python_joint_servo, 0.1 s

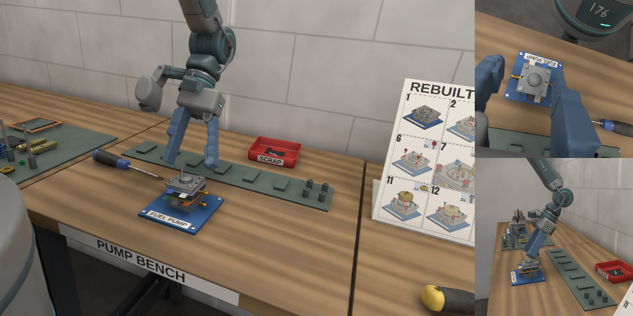R joints 13 45 103 -6 69 -7, 419 -118 101, -60 3 -80, 3 100 2, 72. Torso joints 291. Base. Camera -52 -417 372, 85 30 -43, 36 -93 7
arm.servo_j([0.232, 0.782, 1.793, -0.113, 1.202, -0.131])
arm.gripper.move(0.072)
torso.move(0.291)
base.move(0.000, 0.000, 0.000)

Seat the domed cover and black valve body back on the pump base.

arm.servo_j([0.271, 0.556, 2.133, -0.077, 0.694, -0.181])
